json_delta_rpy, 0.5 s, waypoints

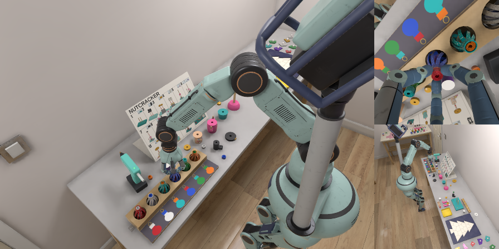R 416 287 105, 0 0 -100, 95 32 0, 17, tips 0 -16 146, 14 8 146, -15 9 146. Base. Camera -56 686 970, 49 -53 -70, -77 -63 -6

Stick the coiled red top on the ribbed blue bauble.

{"arm": {"position": {"x": -0.5, "y": 0.4, "z": -5.0}, "rotation": {"roll": 0.2, "pitch": -0.1, "yaw": -0.5}, "grip": 0.02, "thumb": {"thumb_x": 0.0, "thumb_y": 2.1, "thumb_z": -0.9}, "index": {"index_x": -2.5, "index_y": -1.4, "index_z": -1.1}, "middle": {"middle_x": 3.0, "middle_y": -1.7, "middle_z": -1.2}}, "base": {"forward": -0.1, "left": 0.4, "turn_left": 0.0}}
